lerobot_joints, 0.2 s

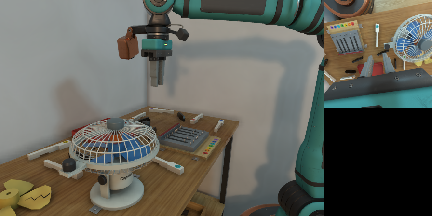R joints -20 -5 93 0 92 26, 566 185 274, 0 0 -100, 10 99 0, 28. Camera 344 803 373, 30 -91 -27, -95 -32 2
{"j1.pos": -20.1, "j2.pos": -5.3, "j3.pos": 93.4, "j4.pos": 0.0, "j5.pos": 92.0, "j6.pos": 26.1, "grip.pos": 25}

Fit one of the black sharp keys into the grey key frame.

{"j1.pos": -15.3, "j2.pos": -5.0, "j3.pos": 96.4, "j4.pos": 0.1, "j5.pos": 88.8, "j6.pos": 36.3, "grip.pos": 25}
